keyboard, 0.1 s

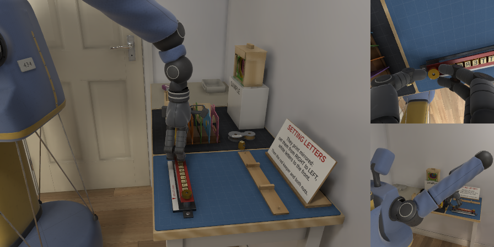R -18 441 748, 0 100 0, -18 0 -98, 24, tips 0 -24 159, 15 22 160, -15 22 160. Base. Camera 481, 0 41 91, 100 0 0

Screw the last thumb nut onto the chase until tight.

> q10 x2 thumb 0 1 0 index 0 -1 0 middle 0 -2 0
